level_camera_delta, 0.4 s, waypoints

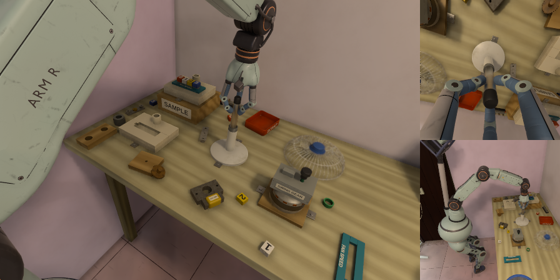R 104 349 590, -3 100 2, -72 -3 69, 17, tips 0 -17 146, 14 8 147, -14 8 147. Camera 529, 5 63 78, 100 -7 0

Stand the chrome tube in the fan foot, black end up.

R500500500500500500531t500484500i514508500m487508500
